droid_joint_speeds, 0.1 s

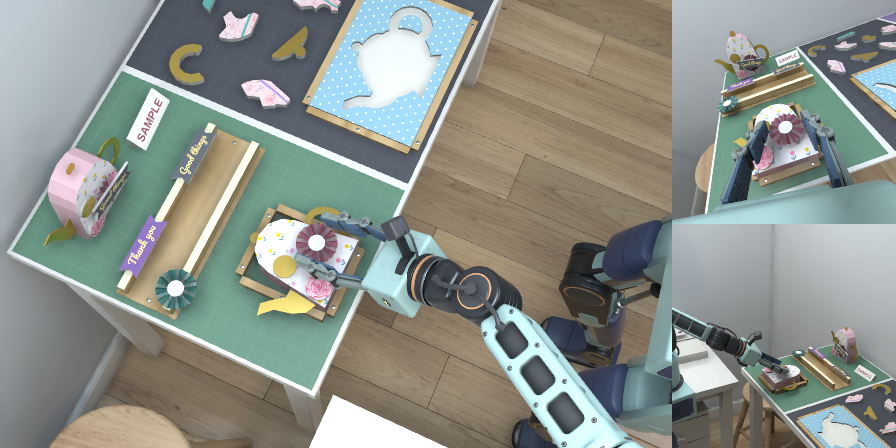R joints -89 88 -60 131 -9 -30 -78, 539 101 89, 81 -20 -56, -23 -97 0, 58. Torso joints 425. Camera 404 454 1251, 10 -31 -94, -95 -31 0

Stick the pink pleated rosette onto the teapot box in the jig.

[-0.01, 0.06, 0.04, -0.04, 0.05, 0.02, 0.02, 0.60, -0.001]
